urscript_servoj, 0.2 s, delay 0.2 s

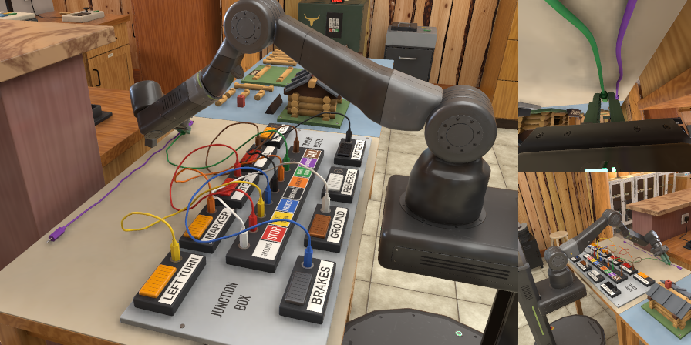R joints 3 76 49 -56 67 -63, 756 -249 25, -2 -76 -65, 100 -3 0, 13. Torso joints 369. Base. Camera 181 868 532, 26 -85 -46, -95 -30 0
servoj([0.0598, 1.3219, 0.8546, -0.9742, 1.1744, -1.0976])
rq_move(224)
set_torso([0.369])
set_base([0.000, 0.000, 0.0000])

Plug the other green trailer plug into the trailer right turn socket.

servoj([0.0794, 1.1243, 1.0173, -0.8986, 1.0527, -0.9828])
rq_move(254)
